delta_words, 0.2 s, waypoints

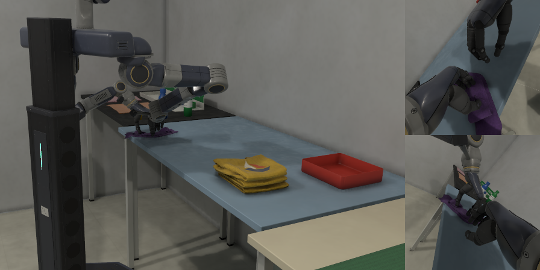R -216 516 2042, -6 91 42, -13 -42 90, 20, tips 15 29 124, 21 64 125, 4 65 125, -13 65 122, -28 67 109. L -258 540 2141, 8 100 -1, -99 8 7, 41, tips 15 -18 124, 21 -74 126, 4 -75 125, -13 -75 121, -28 -77 109. Base. Camera 564, 1 25 97, 100 -2 0

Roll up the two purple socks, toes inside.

R right 0 open 1t500499500i500500500m500500500r500500499l500500500 L up 14 tipaway 0 close 1t500499500i501500500m500500500r500500500l500500500 B500500500
